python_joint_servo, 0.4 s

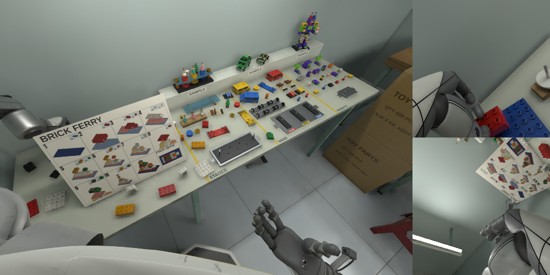R joints -43 20 -23 127 -39 63 -129, 228 -133 334, 13 28 95, 43 85 -31, 104, tips 9 -10 133, 25 112 135, 7 113 135, -11 113 131. L joints 64 89 -118 74 -114 6 -114, 494 695 60, 0 0 -100, -87 -49 0, 6, tips 17 -34 123, 19 -65 123, 7 -48 69, -11 -46 62. Torso joints 811. Base. Camera 125 16 701, 60 11 -80, 19 -98 0
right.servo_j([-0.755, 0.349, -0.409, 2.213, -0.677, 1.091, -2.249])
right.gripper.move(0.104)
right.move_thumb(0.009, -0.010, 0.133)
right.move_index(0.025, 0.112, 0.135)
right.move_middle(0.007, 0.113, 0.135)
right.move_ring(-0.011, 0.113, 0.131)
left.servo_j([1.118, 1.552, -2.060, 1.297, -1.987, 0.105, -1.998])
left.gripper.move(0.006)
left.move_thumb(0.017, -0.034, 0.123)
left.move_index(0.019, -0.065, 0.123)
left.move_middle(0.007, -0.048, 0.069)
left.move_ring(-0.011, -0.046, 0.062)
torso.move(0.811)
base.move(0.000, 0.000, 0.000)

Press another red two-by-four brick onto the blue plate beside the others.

left.servo_j([0.994, 1.538, -1.913, 1.279, -2.091, 0.122, -1.930])
left.gripper.move(0.002)
left.move_thumb(0.017, -0.037, 0.122)
left.move_index(0.019, -0.063, 0.122)
left.move_middle(0.007, -0.048, 0.072)
left.move_ring(-0.011, -0.045, 0.064)
